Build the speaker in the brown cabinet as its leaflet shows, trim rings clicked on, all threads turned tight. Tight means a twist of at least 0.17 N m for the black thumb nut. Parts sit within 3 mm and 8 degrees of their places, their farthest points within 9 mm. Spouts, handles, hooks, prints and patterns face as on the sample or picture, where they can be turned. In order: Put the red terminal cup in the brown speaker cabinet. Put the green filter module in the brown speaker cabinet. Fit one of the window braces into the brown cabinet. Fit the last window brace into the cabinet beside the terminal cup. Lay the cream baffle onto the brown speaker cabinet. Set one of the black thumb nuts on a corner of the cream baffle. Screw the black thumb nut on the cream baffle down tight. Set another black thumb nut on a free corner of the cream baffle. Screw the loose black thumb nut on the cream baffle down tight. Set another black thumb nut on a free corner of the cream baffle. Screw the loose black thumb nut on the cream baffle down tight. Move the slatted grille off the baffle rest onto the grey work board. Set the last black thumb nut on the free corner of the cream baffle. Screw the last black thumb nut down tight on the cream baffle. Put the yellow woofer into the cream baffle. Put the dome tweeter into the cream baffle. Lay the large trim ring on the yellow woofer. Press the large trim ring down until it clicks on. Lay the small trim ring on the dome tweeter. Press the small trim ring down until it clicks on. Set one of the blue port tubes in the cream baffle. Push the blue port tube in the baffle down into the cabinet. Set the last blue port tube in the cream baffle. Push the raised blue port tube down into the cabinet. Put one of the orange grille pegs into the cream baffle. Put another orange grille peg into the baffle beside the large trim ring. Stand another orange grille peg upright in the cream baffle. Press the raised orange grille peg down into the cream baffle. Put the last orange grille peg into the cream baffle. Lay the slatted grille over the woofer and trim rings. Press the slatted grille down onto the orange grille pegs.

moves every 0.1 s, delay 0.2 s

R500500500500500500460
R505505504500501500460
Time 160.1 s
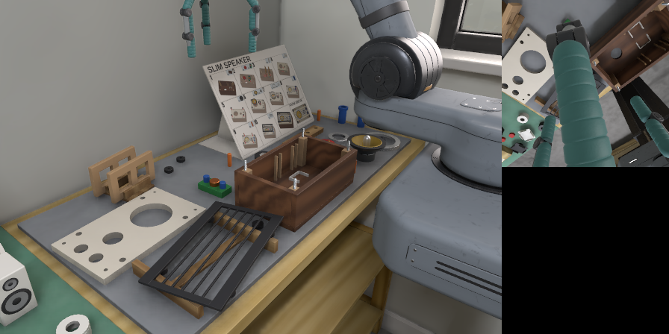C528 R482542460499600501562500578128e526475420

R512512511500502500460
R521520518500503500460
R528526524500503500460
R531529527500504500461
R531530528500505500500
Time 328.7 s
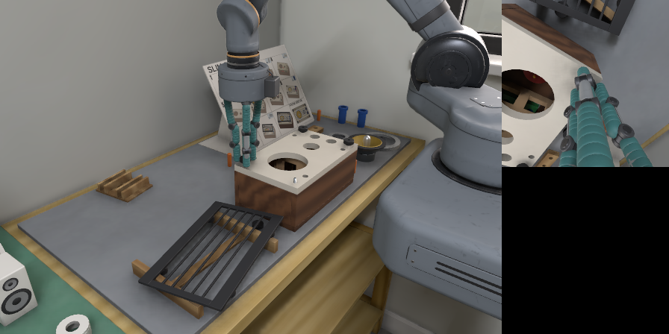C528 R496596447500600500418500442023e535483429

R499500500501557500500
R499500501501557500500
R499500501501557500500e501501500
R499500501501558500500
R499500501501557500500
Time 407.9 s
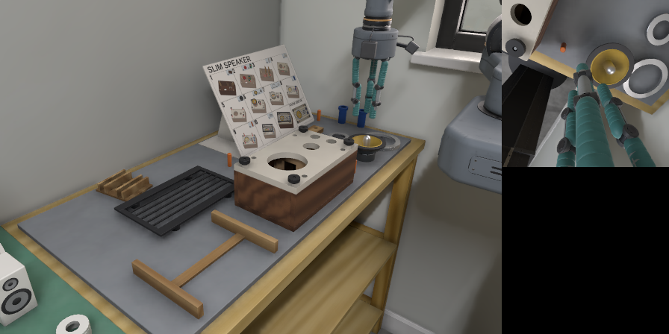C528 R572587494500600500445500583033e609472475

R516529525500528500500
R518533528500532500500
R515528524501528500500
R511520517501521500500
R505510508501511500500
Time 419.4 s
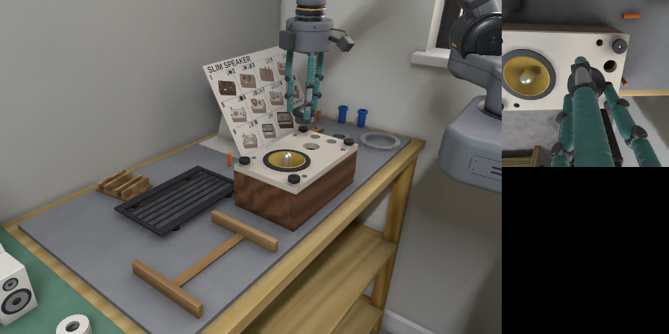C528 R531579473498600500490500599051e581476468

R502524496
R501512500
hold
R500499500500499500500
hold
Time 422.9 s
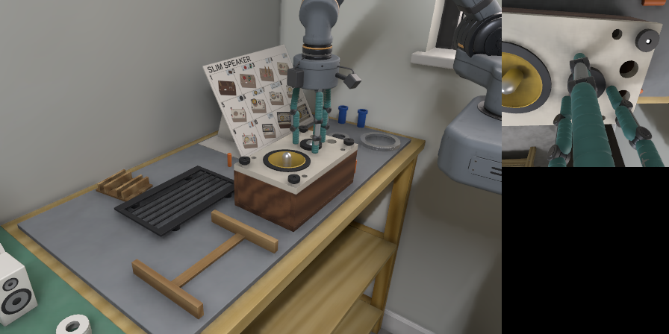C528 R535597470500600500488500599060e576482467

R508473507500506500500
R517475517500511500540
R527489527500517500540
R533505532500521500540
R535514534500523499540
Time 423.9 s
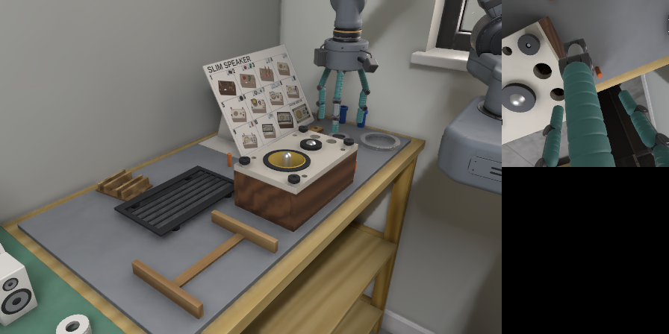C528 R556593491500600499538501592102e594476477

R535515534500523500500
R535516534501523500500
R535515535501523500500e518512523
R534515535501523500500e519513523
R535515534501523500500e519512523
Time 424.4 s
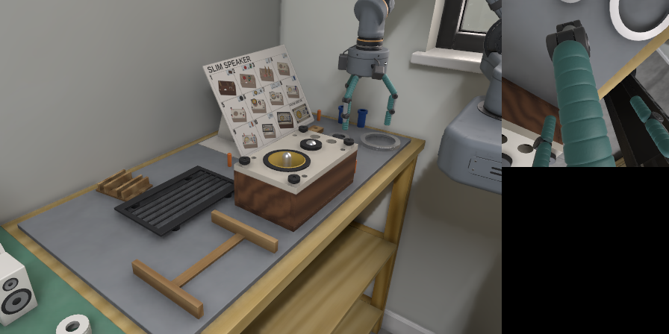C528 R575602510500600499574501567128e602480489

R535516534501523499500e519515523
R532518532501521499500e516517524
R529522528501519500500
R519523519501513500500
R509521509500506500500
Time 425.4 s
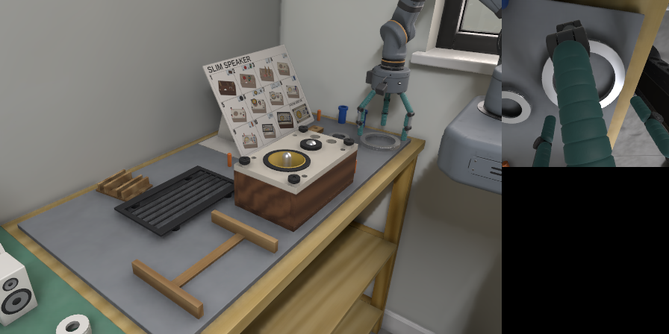C528 R599619534500600499598500519128e614495509

R498516499
R498517500
R499513500500500500482
R500508500
hold
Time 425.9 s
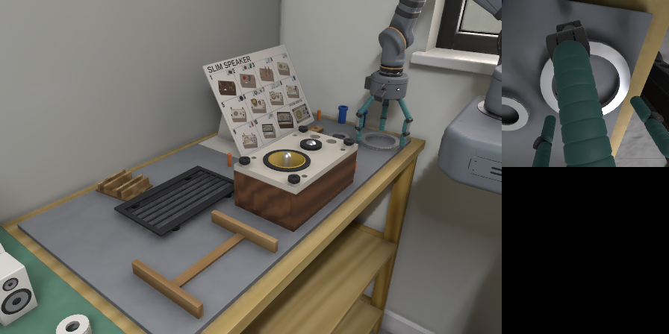C528 R599624533500600500598500519128e612498511

hold
hold
hold
hold
R500500500500500500490
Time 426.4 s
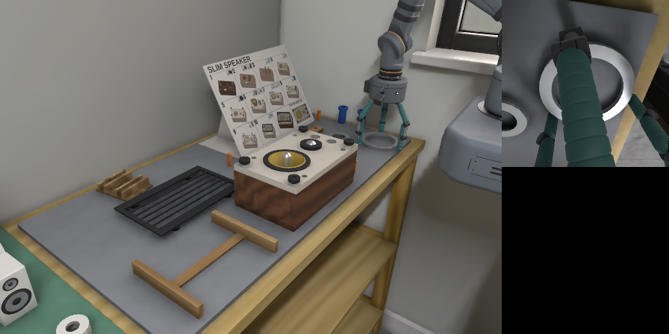C528 R599626533500600500598500519118e611500512

R500498500
R500488500
R499475499
R496462496500498500500
R491456490500496500500
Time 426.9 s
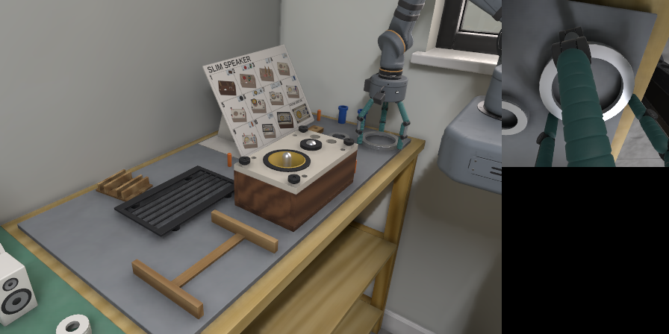C528 R599624533500600500598500519117e612498511

R481461481500493499500
R472471471499489499500
R466481466499487499500
R465486464499486500500
R465487463500486500500
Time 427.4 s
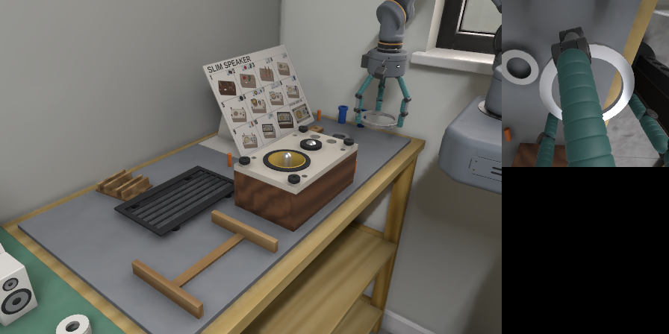C528 R591605526500600501596500529117e612483498

R465487463500486500500
R465487462499486500500e484493477
R464487463499485500500e486497478
R464487464499485500500e485495479
R465487463499486501500e483496481
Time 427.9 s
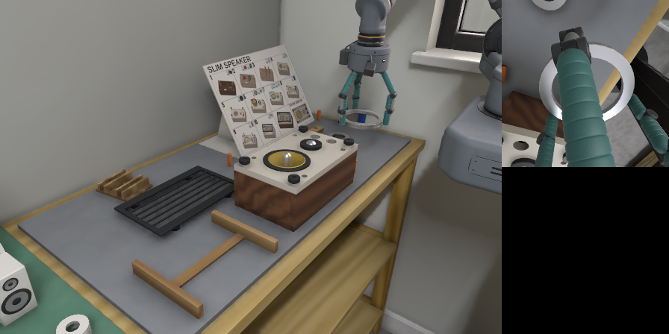C528 R572597506500600501585499553117e602478484

R464488463499486501500e484495481
R464487464499486500500e481498483
R464487464500486500500e481498482
R465487464500486500500e481499482
R465488463499486500500e481500483
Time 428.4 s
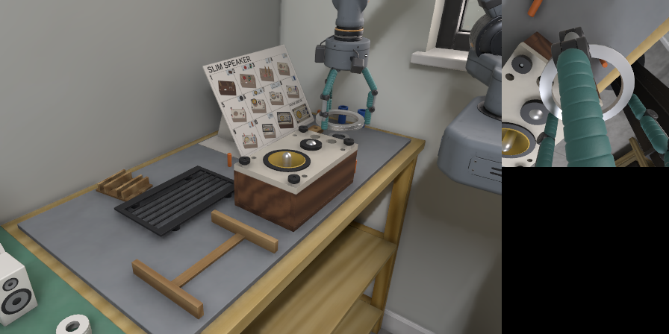C528 R553590486500600501568499574117e593475473

R464487463499486500500e479502484
R464487464500486500500
R465488464500486501500
R465492464500486501500
R466499465499486500500
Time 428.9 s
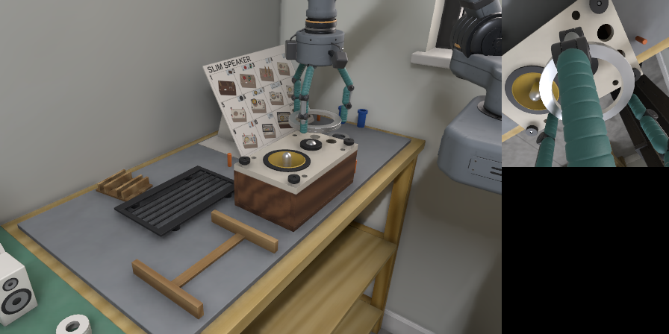C528 R534583466501600501546499589117e581476464

R474518474499490500500
R485535485500494501500
R494536494
R500526499
R501513501
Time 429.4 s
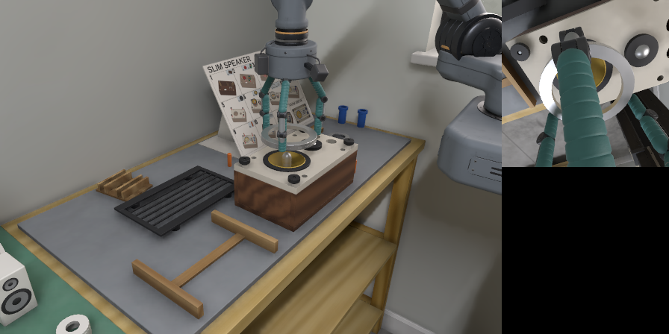C528 R519589450501600501527499596117e566482455

hold
hold
hold
R501503500
R501505500
R501507500
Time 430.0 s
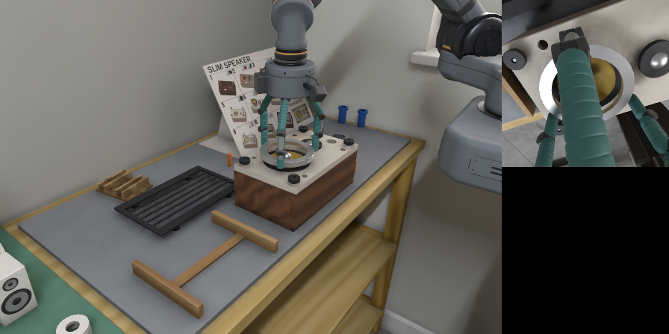C528 R518596450500600501526499597117e564485455

R500508500
R500508500
R500507500
R500507500
R500509500
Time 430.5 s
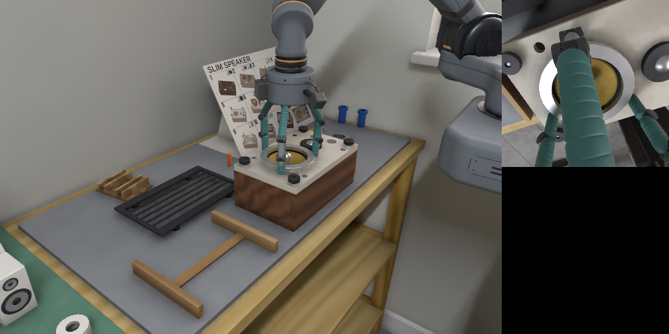C528 R519599450500600501526500597117e562486455

R500510500
R500509500
R500505500
R500502500
R500501500
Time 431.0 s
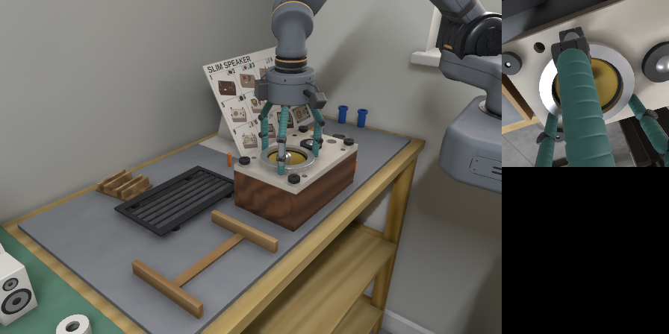C528 R519599450500600500526500596117e562487455

hold
R500501500500500500500
hold
hold
R500501500500500500510
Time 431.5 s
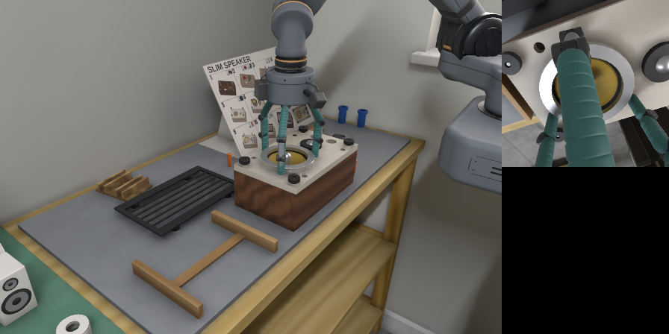C528 R519599450500600500526500596117e562486455

hold
hold
hold
R500500500
hold
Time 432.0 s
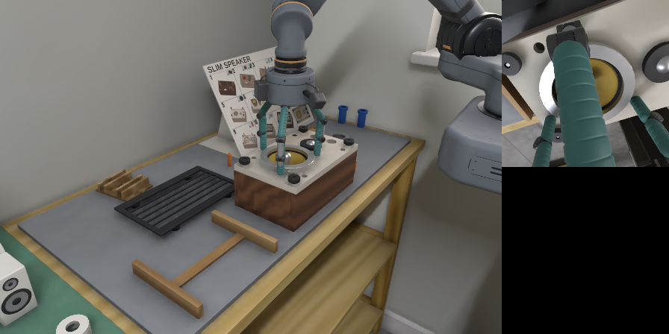C528 R519600450500600500526500596128e562486455

R500499500
R500491500
R500484500
R500486500
R500492500
hold
R499500500500500500462
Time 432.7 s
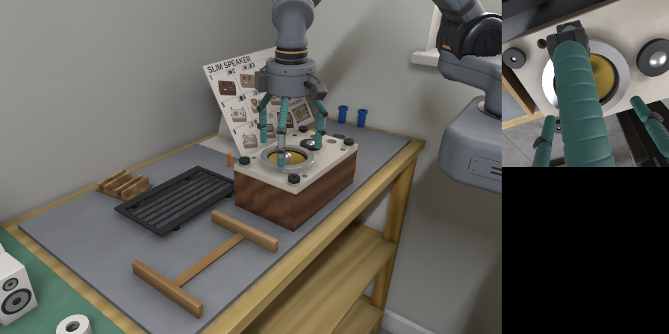C528 R519595450500600500526500596127e564484455

hold
R500500500
hold
hold
hold
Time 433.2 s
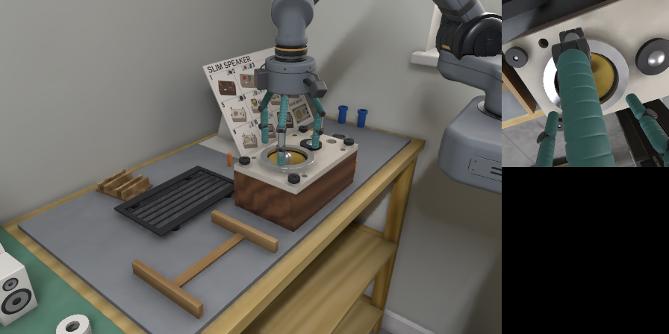C528 R518594450500600500526500596112e564484455

hold
hold
R500501500
R500504500
R500507500
R500508500
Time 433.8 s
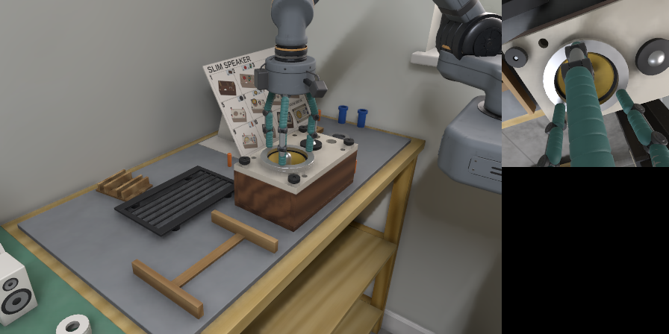C528 R518594450500600500526500596089e564484455

R500509500
R500512500500500499500
R500514500
hold
hold
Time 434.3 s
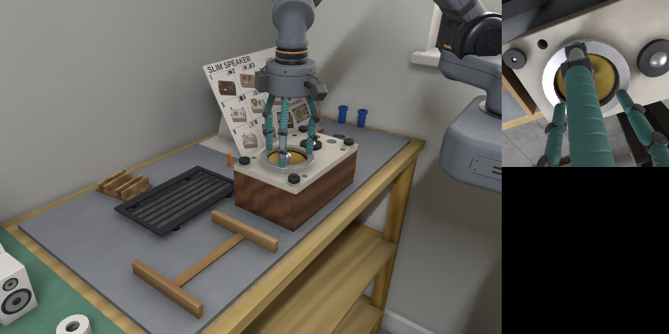C528 R518595450499600500526500596091e563484455

R500515500
R500516500
R500517500
R500517500
R500518500
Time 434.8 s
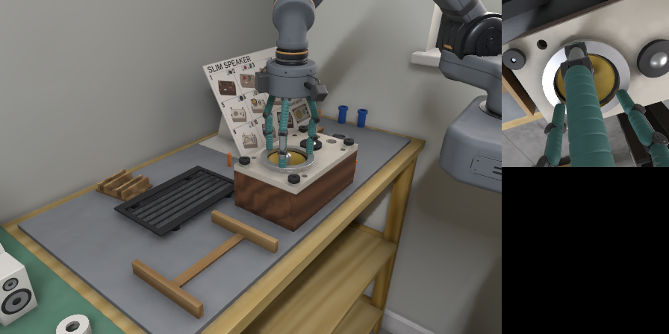C528 R519596450499600500526500596091e563485455

hold
hold
R500505500
R500491500
R501471502500501499500
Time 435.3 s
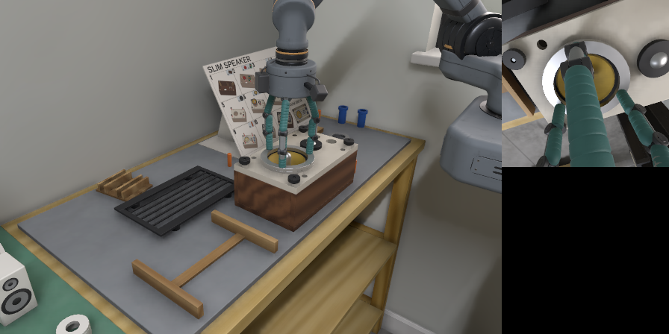C528 R519596450499600500526500596091e563485455

R504455506500503500490
R512462520500509500500
R514480526500512500500
R508495517
R502500505
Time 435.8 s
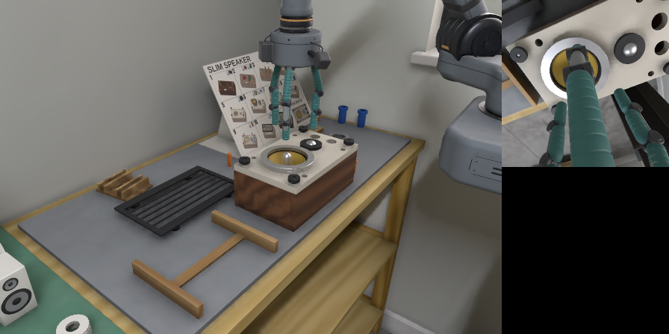C528 R522580455500600500535500594080e571478458

hold
R500500499500500500500
R501492502500501500500
R503481506500502500500
R509484517500508500500
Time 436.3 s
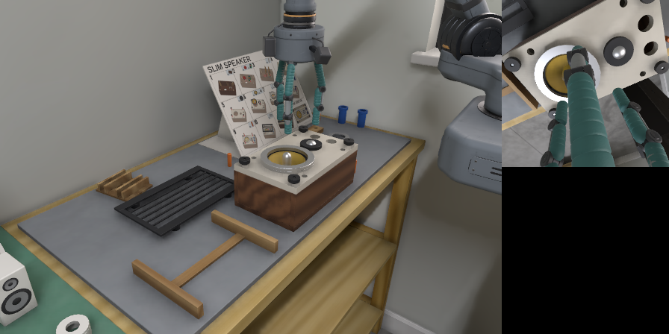C528 R523580458500600500538500592080e574477460

R518498531500515500500
R524510542500519500500
R525516544500520500500
R524519543500521499500
R524519542500520499500
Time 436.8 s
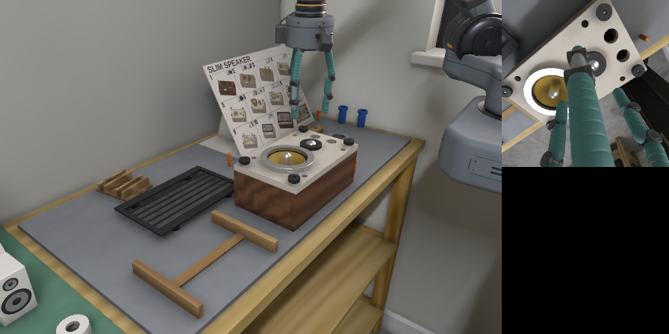C528 R531577472499600500558501581079e581474465

R524519543500520500500
R524519543501520500500
R524519543501520500500
R524519542501520500500
R524519542501520500500
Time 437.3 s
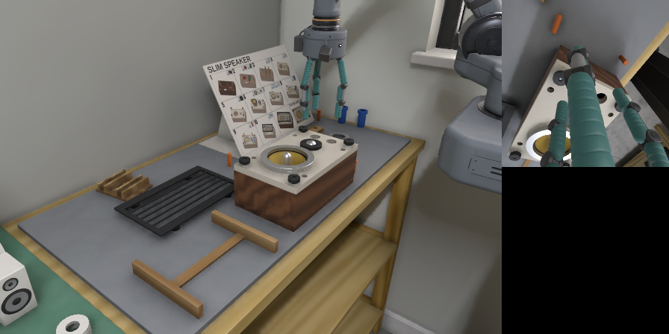C528 R544588496500600499584500553080e586477477

R524519543501520500500
R524519543501520500500
R523519543501520500500e511517527
R523519543501520500500e510518528
R524519542501520500500e511518527
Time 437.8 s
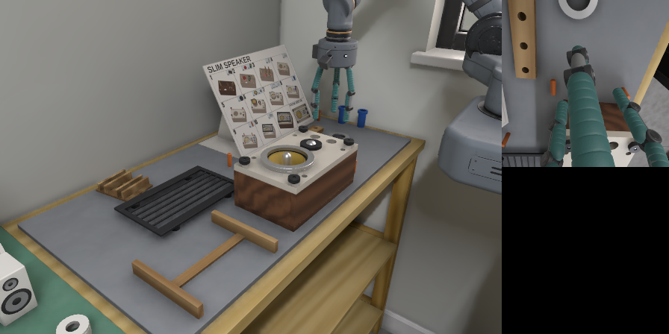C528 R557598519500600499598500518080e589483491

R521523538501518500500e507519527
R517528532501514500500
R510528520501509500500
R504525509501504500500
R501515502
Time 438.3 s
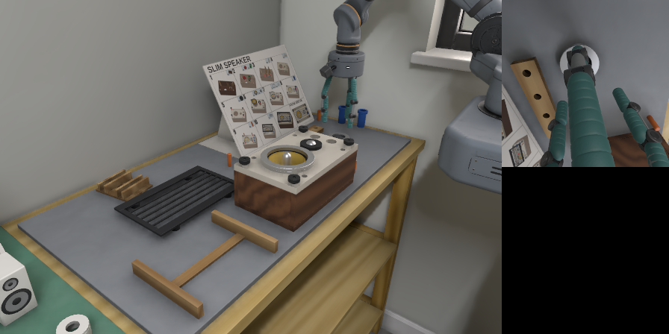C528 R568611539500600499599500486080e593494507

R500506499
hold
hold
R499508501
R498516501
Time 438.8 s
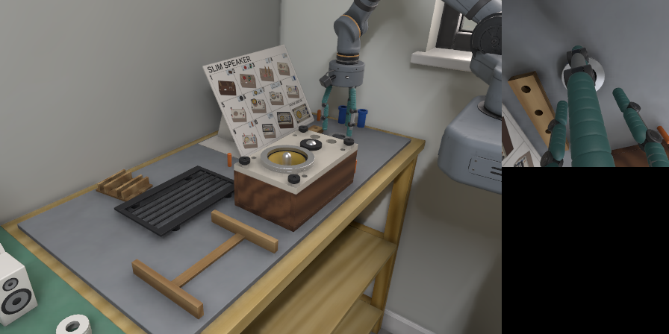C528 R569617540500600500599500484080e592498510

R498518500
R499514500500500500476
R500508500
hold
hold
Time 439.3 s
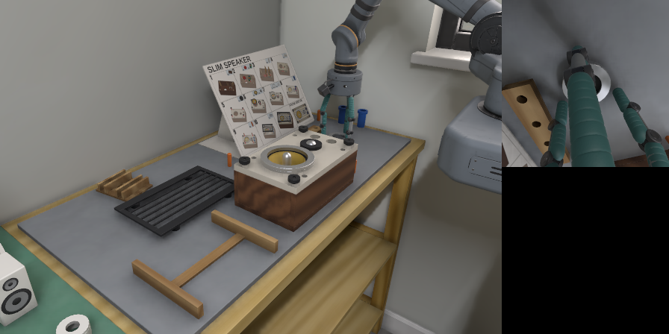C528 R568624540500600500599500484078e590503512

hold
hold
hold
hold
R499498499
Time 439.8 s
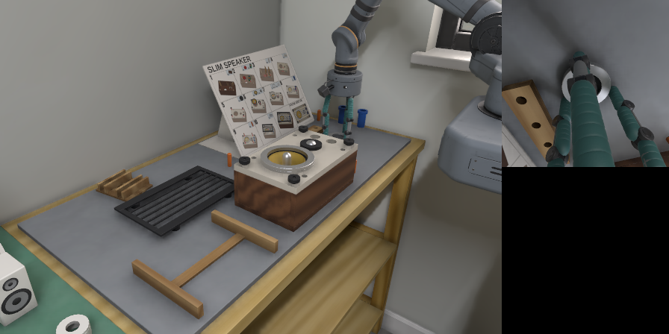C528 R568624540500600500599500484064e590503512

R499487499
R498474497
R494464488500499500500
R489461477500497500500
R484466465500496500500
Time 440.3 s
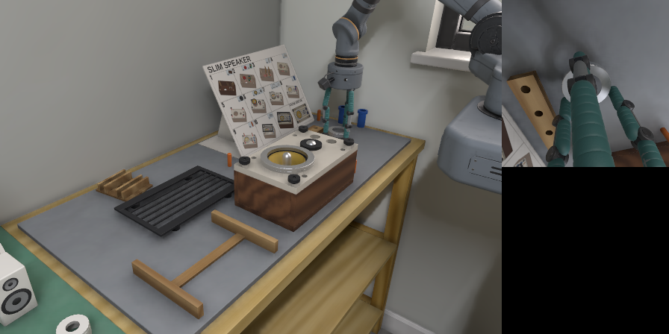C528 R567616539500600500599500485064e591499510

R480474458499495500500
R479478455499495499500
R479479455499495499500
R479479455499495500500
R478479454499495500500e497487471
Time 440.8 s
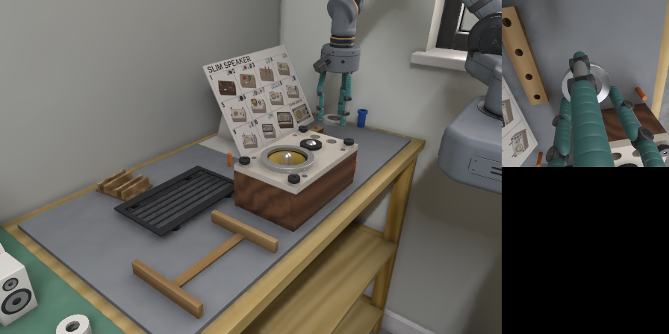C528 R558600519500600501600500493064e590485495

R478479454499495500500
R478479455499495500500
R478479456499495500500
R478479456499495500500
R479480455500495500500
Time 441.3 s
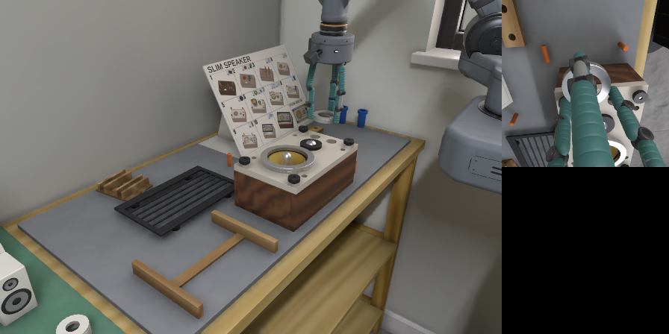C528 R546589494499600500600501502064e588477479

R479485456500495500500
R482504463500496500500
R486523472499497500500
R493530485499498500500
R498526496
